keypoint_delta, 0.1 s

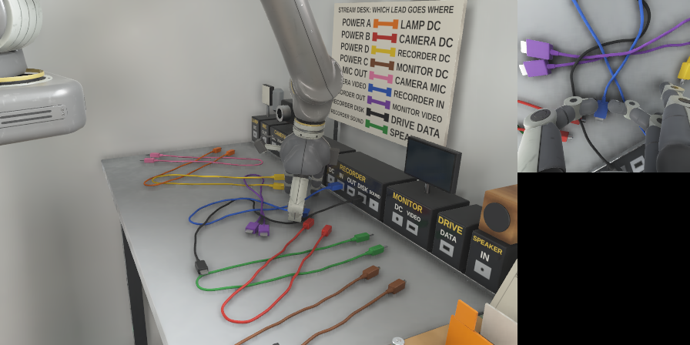R 81 398 868, -9 99 11, 19 -10 98, 15, tips 0 -22 158, 30 101 174, 0 17 160, -30 106 171. Base. Camera 1267, 0 34 94, 100 0 0

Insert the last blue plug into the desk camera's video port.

R500500500503499514497502486t500511495i500497502m500483491r500497502 B500500500
